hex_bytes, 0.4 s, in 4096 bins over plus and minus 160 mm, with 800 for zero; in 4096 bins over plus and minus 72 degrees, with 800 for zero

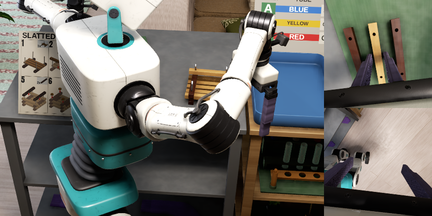R 222 846 1088, 0 100 0, 45 0 -89, 128. L -348 1181 1987, 0 100 0, 14 0 -99, 30. Base. Camera 2033, 0 60 80, 100 0 0

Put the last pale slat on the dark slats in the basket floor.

8008008008008008000007FA80084C800800800C45800800800
